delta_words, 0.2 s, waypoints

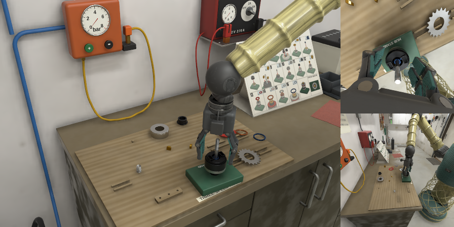R 133 551 719, 0 100 0, 96 -1 -27, 73. Camera 654, 0 51 86, 100 -1 0

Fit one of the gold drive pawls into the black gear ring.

R up 32 tipaway 0
